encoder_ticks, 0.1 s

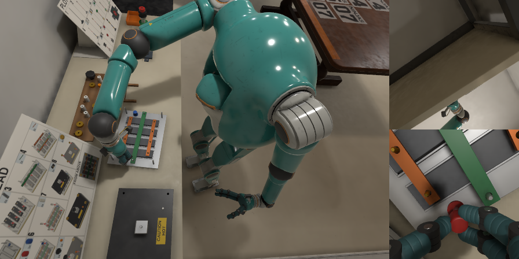R joints 87 14 -75 64 -103 81 118, 488 67 811, 0 1 -100, -63 78 1, 4, tips 0 -10 144, 12 12 146, -12 11 145. L joints -11 4 36 25 -42 104 -107, 102 323 610, 97 -19 14, 7 81 58, 126, tips 0 75 145, 12 -74 147, -12 -74 147. Torso joints 470. Base. Camera 381 390 1544, -24 -44 -86, -95 29 12
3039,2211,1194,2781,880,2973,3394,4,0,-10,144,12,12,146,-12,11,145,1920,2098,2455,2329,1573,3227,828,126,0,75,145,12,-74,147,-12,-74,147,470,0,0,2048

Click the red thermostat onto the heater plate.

3028,2217,1201,2775,891,2965,3376,0,0,13,132,12,-9,135,-12,-7,137,1921,2099,2455,2328,1573,3227,828,126,0,75,145,12,-74,147,-12,-74,147,470,0,0,2048
